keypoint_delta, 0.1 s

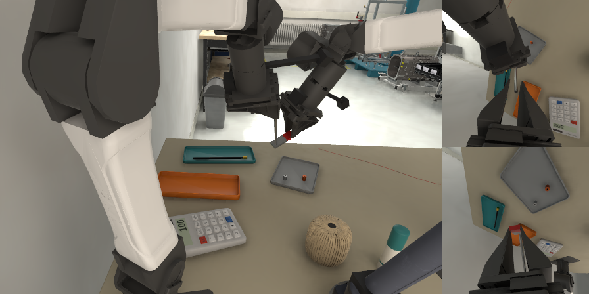R 188 294 649, -44 89 13, 51 36 -78, 19. L 123 207 563, 21 83 51, 0 52 -85, 22. Camera 425, 2 47 88, 100 -3 0

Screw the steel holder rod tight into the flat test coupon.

R500500500505504493495496508 L500500499499498505502504493
